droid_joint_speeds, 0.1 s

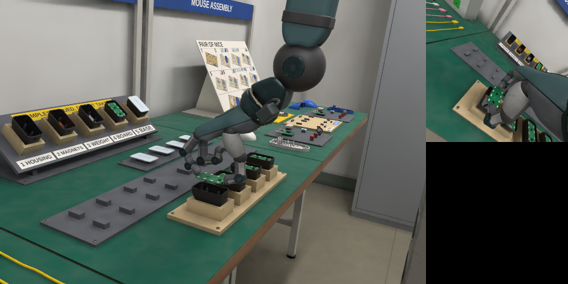R joints 87 47 129 -33 4, 105 -453 63, 4 -2 -100, 1 -100 2, 28, tips 16 16 108, 17 75 108, 7 44 66. Torso joints 730. Base. Camera 662 -169 310, -85 -44 -28, -48 88 8

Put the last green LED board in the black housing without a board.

[-0.04, 0.01, 0.00, 0.00, 0.02, 0.86, 0.000, 0.000, 0.000, 0.000, 0.000, 0.000, 0.000, 0.000, 0.000, 0.000, 0.006, 0.000, 0.00]
